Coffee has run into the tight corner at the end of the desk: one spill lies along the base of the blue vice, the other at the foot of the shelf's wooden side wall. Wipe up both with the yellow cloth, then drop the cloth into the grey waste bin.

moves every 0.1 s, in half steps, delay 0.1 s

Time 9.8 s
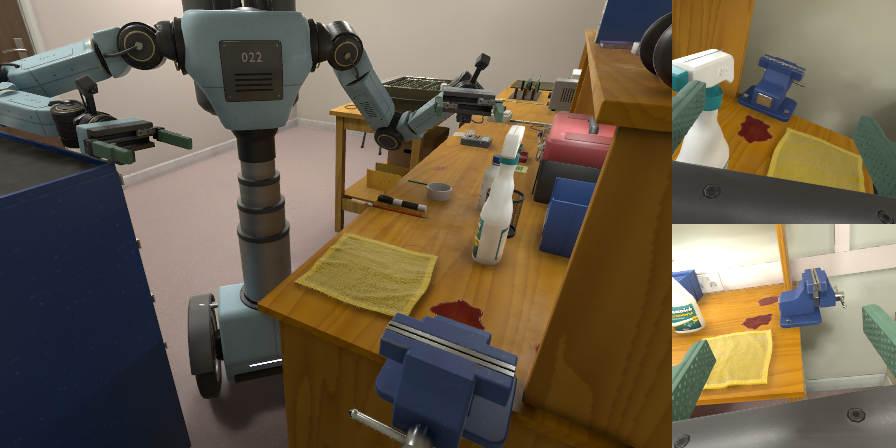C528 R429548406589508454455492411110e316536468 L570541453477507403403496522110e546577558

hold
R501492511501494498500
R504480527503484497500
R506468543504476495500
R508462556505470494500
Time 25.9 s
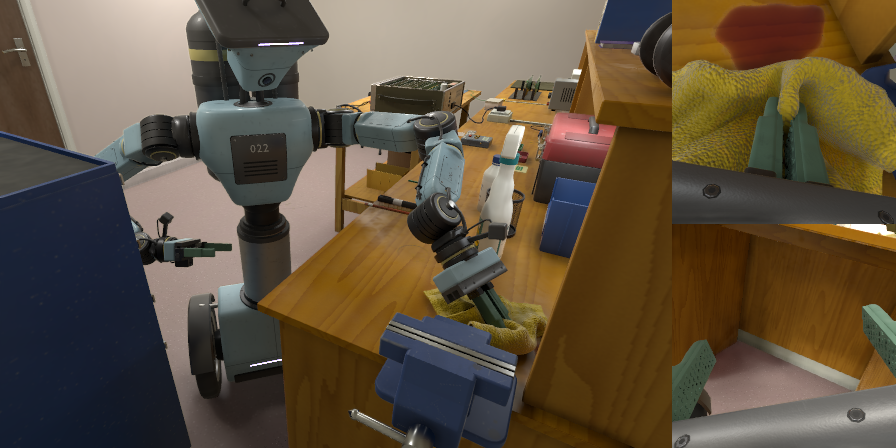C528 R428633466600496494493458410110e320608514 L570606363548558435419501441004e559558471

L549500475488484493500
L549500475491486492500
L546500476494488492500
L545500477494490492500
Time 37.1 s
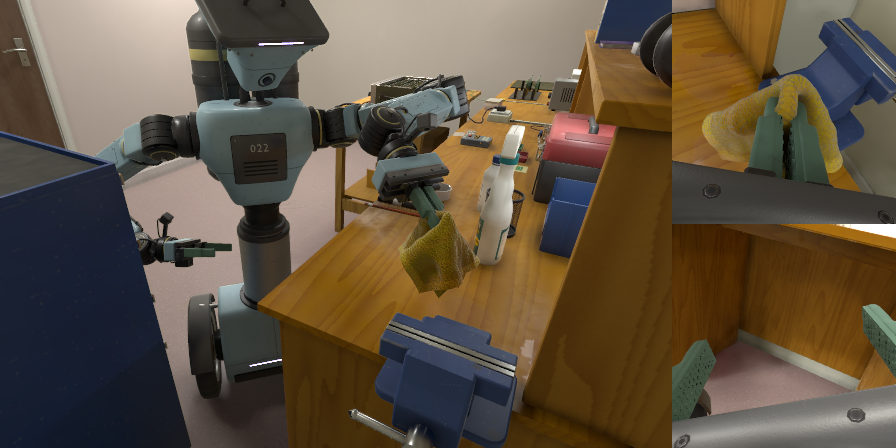C528 R428633466600496494493458410110e320608514 L541566378536544418409500459004e564540484

L444498496510512503500
L427500494516516503500
L408500492520522504500
L395498492523524506500
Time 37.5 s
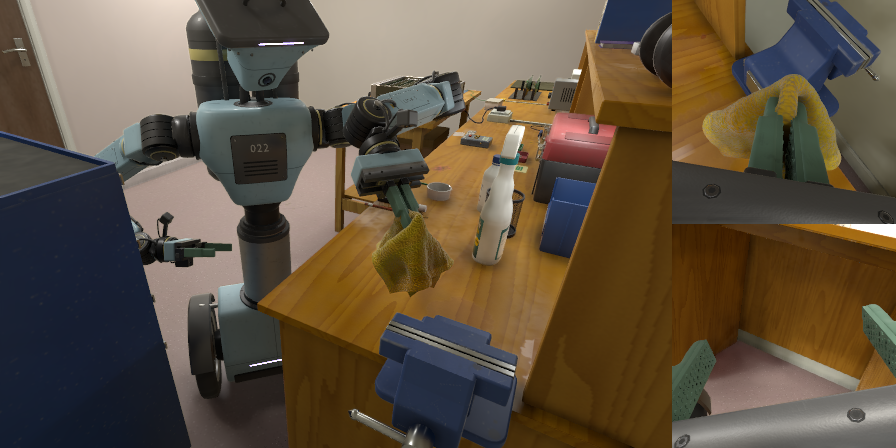C528 R428633466600496494493458410110e320608514 L528566377528553420405502468004e560537480

L388500491523526506500
L385502491519528505500e446486461
L387510490513528506500e450492464
L390514490509528505500
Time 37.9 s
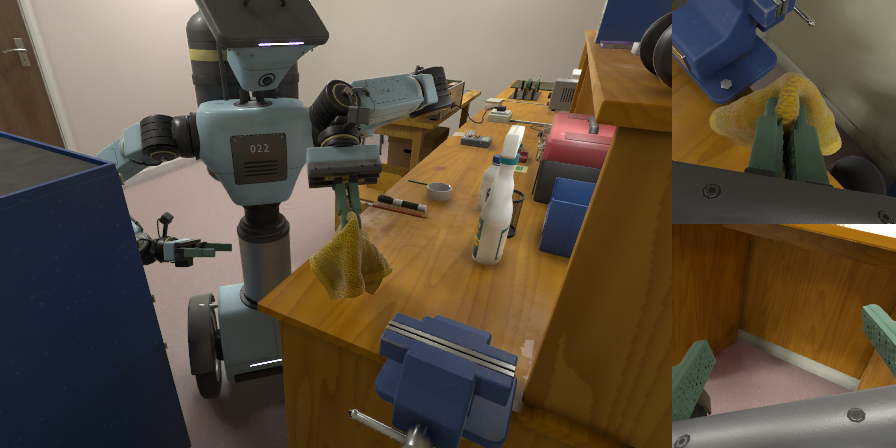C528 R428633466600496494493458410110e320608514 L503566375510566425401501487004e550534472

L392524487502532504500
L393532485495534506500
L398538486488532505500
L401538486485532506500e473530473
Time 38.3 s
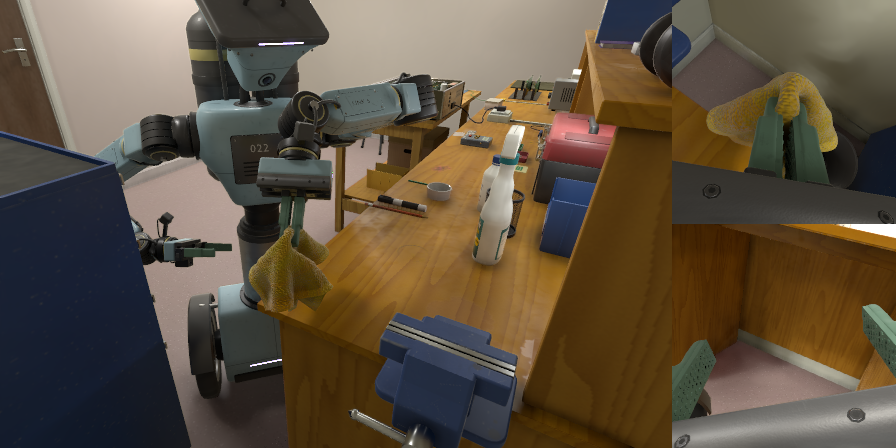C528 R428633466600496494493458410110e320608514 L480572372491566425401498510004e541537465

L405540487482532506500e475532474
L408542486482532506500
L408544486482532506500
L406544485483530504500
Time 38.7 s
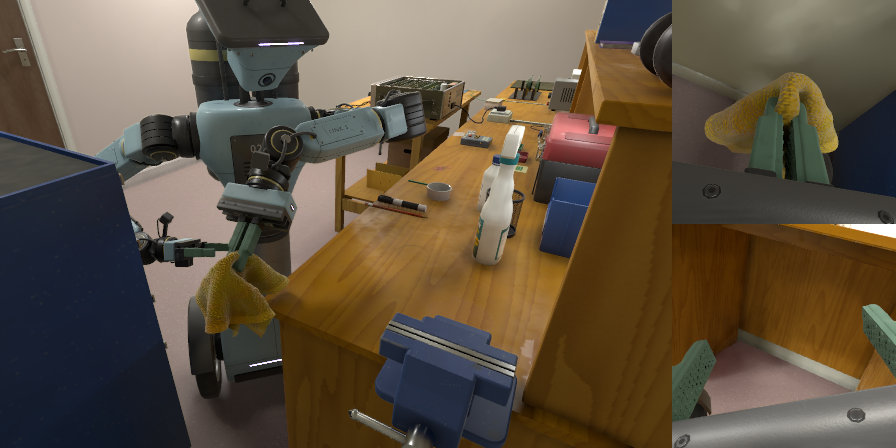C528 R428633466600496494493458410110e320608514 L460581369471555422406497533004e535544459

L406548488483530504500
L408556489485528506500
L415564487488524505500
L421572487490520502500
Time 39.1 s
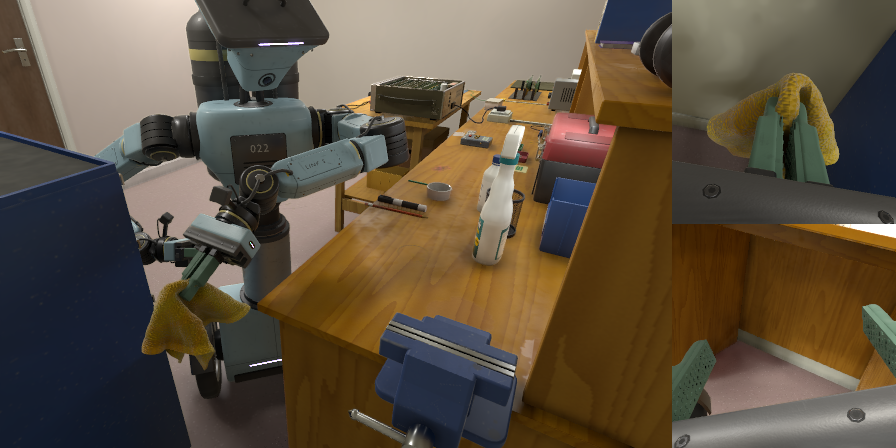C528 R428633466600496494493458410110e320608514 L440592366454545424414499551004e526556452

L429578489494514501500
L434582490497512500500
L439586489497510500500
L442586489497508500500
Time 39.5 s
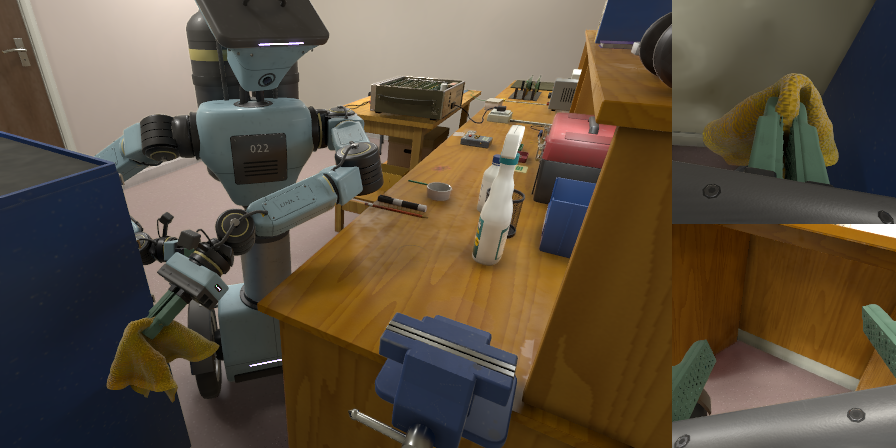C528 R428633466600496494493458410110e320608514 L424609363446542427420500560004e513570449

L449576489
L458564491500504500500
L469548493500504500500
L480532496
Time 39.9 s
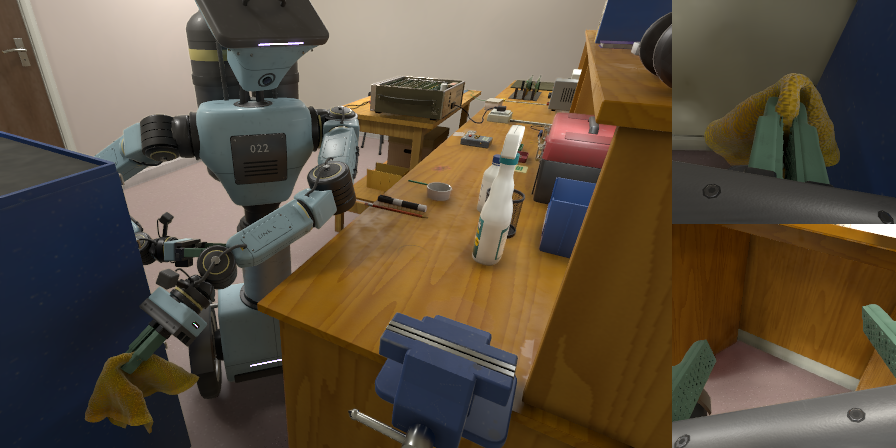C528 R428633466600496494493458410110e320608514 L414625361443541429422501563004e499582450

L490516500500502500500
hold
hold
hold
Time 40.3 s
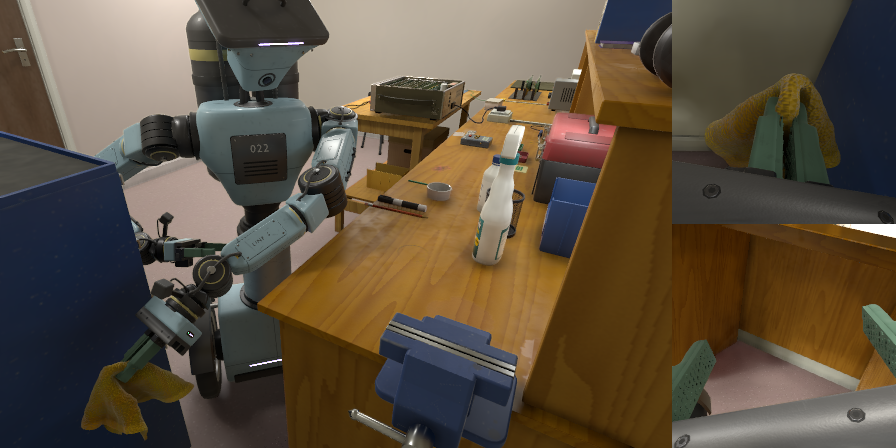C528 R428633466600496494493458410110e320608514 L412628361443541429423501563004e494584450

L500500500
hold
hold
hold
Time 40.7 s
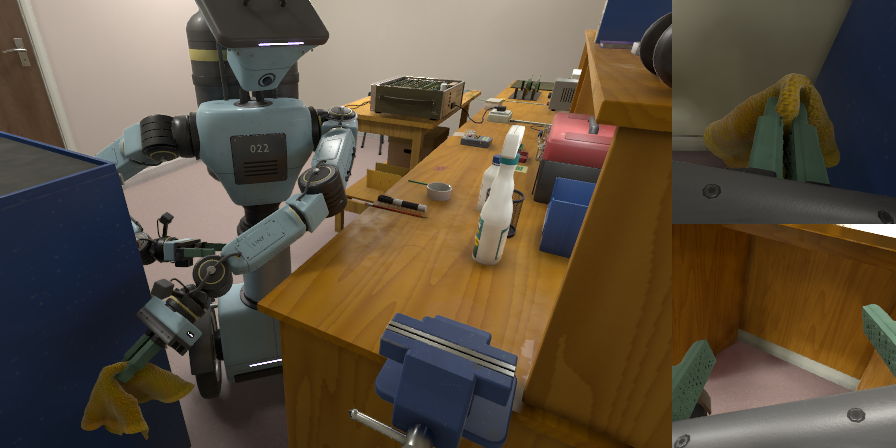C528 R428633466600496494493458410110e320608514 L412628360443542429423501563004e494584450

hold
hold
hold
hold
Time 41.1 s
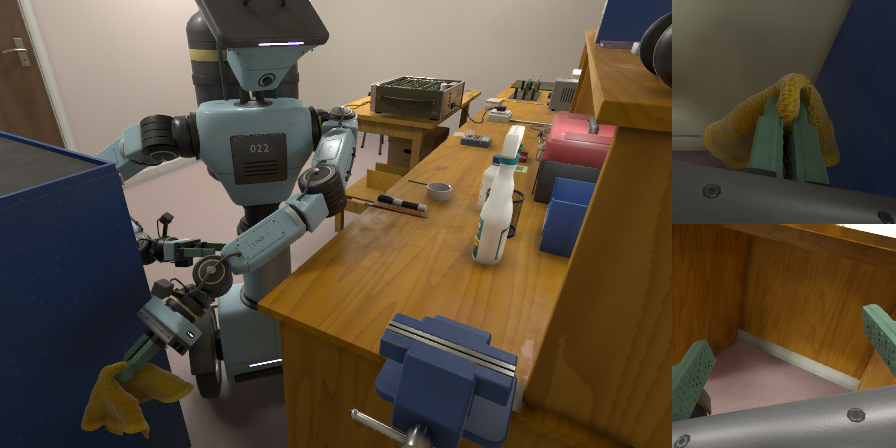C528 R428633466600496494493458410110e320608514 L412628360443542429423501563004e494584450

hold
hold
hold
hold
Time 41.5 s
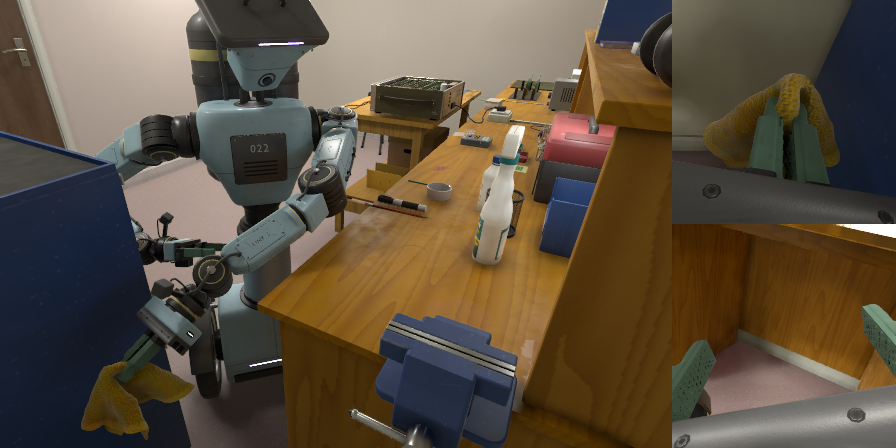C528 R428633466600496494493458410110e320608514 L412628361443542429423501563004e494584450

hold
hold
hold
L500500500500500500540
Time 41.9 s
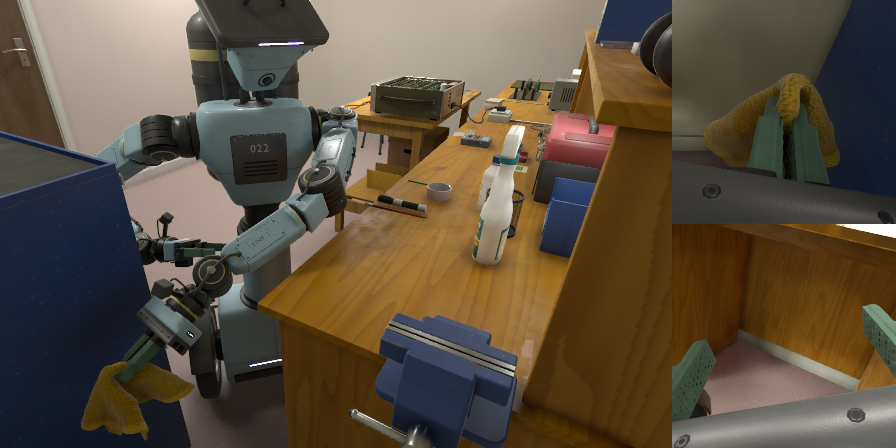C528 R428633466600496494493458410110e320608514 L412628361443542429423501563004e494584450

L500500500500500500540
L499500502500500500540
L500500500500500500540
L502500501500500500530
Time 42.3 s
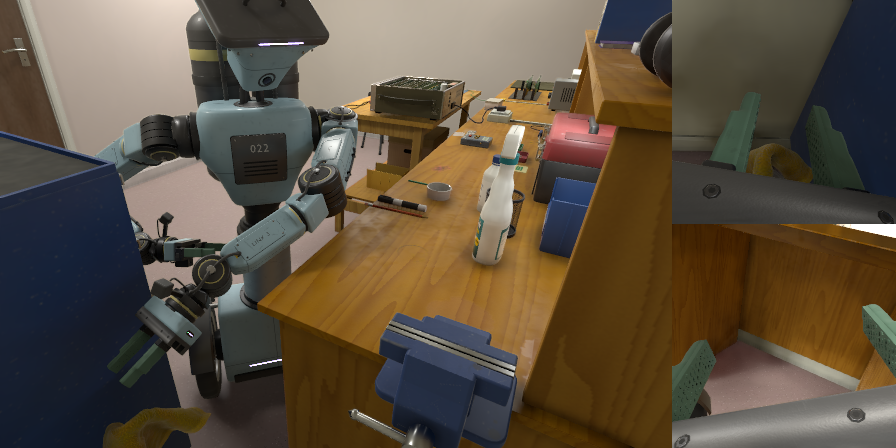C528 R428633466600496494493458410110e320608514 L412628361443542429422501563043e494584450

hold
L500500500
hold
hold
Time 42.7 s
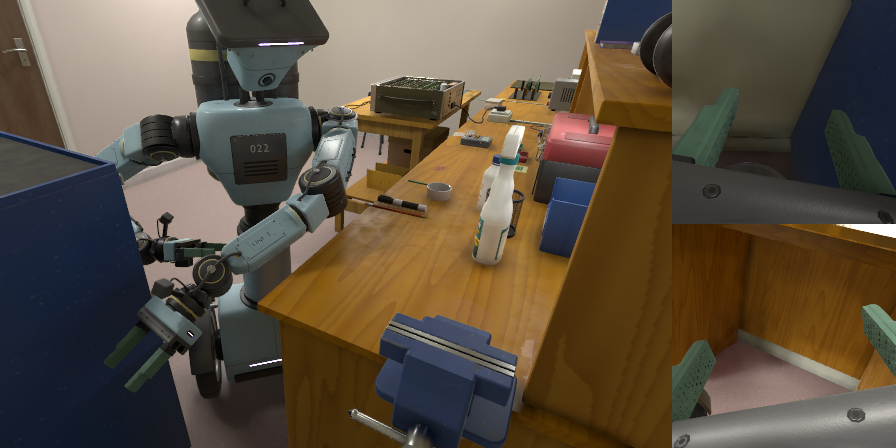C528 R428633466600496494493458410110e320608514 L412628361443542429422501563066e494584450

L502492501
L505480504
L509462508
L508446512
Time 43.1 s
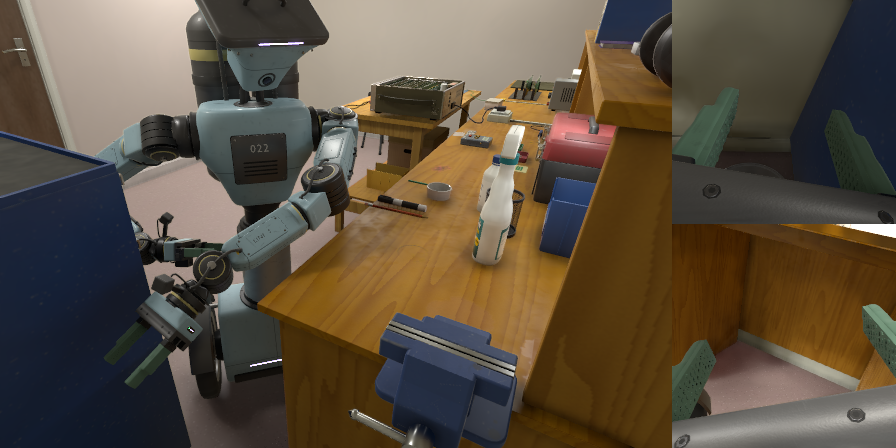C528 R428633466600496494493458410110e320608514 L413625361443542429422501563066e495583450

L511438515
L511438515
L510446510
L506462508
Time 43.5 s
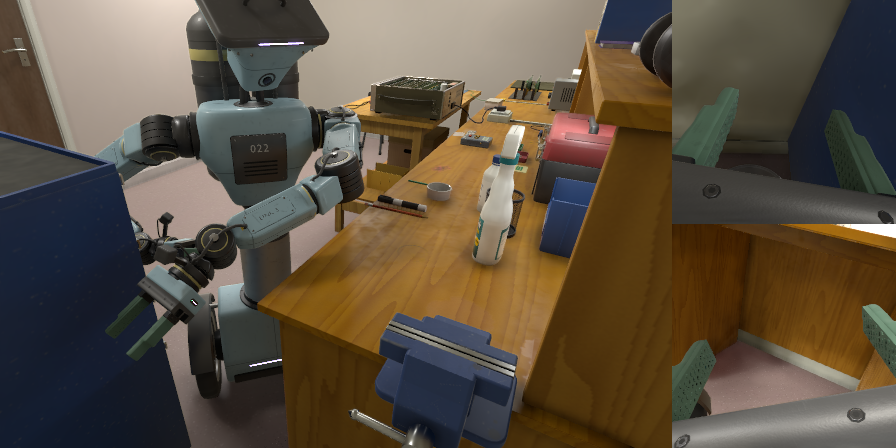C528 R428633466600496494493458410110e320608514 L415612364443541429422501563066e503574448

L505480504
L503492500
hold
hold
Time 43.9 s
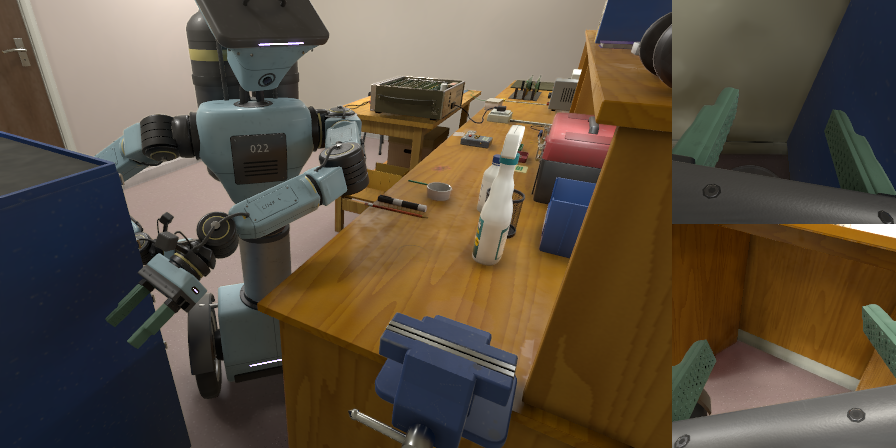C528 R428633466600496494493458410110e320608514 L416608365443541429422501563066e505570448

hold
hold
hold
hold
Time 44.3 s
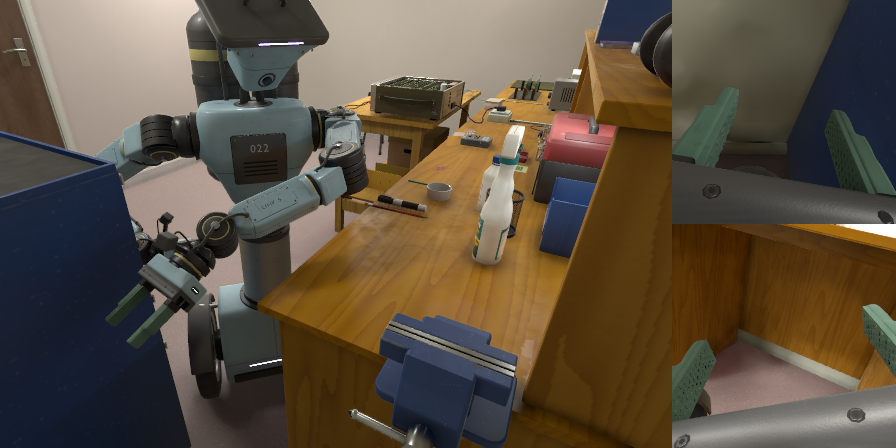C528 R428633466600496494493458410110e320608514 L416608365443541429422501563066e505570448

hold
hold
hold
hold
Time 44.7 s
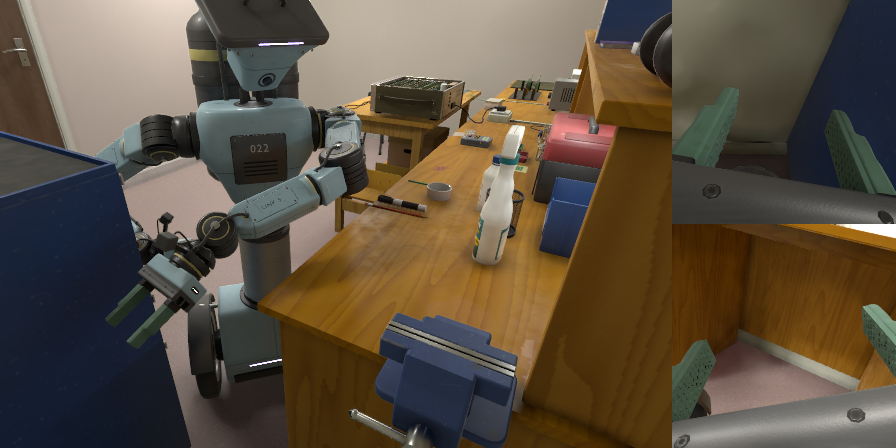C528 R428633466600496494493458410110e320608514 L416608365443541429422501563066e505570448

hold
hold
hold
hold
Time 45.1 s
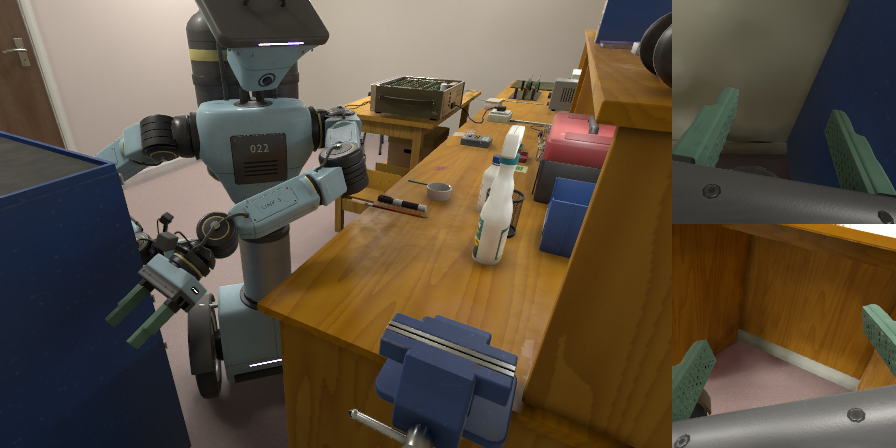C528 R428633466600496494493458410110e320608514 L416608365443541429422501563066e505570448

hold
hold
hold
hold
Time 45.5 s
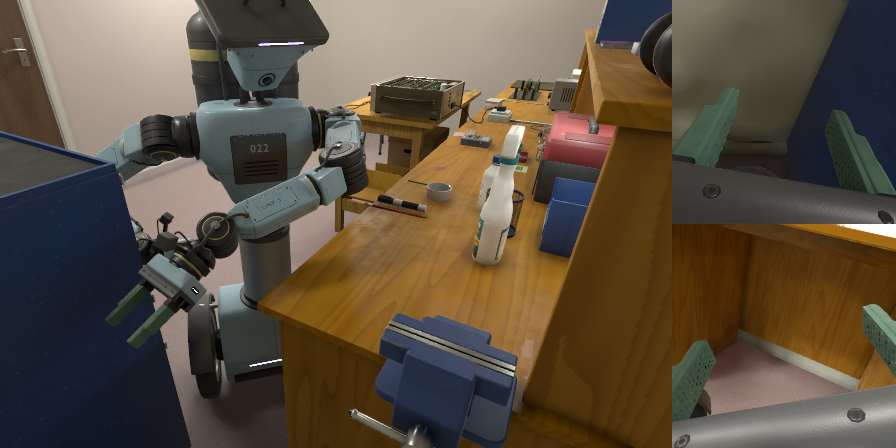C528 R428633466600496494493458410110e320608514 L416608365443541429423501563066e505570448

done
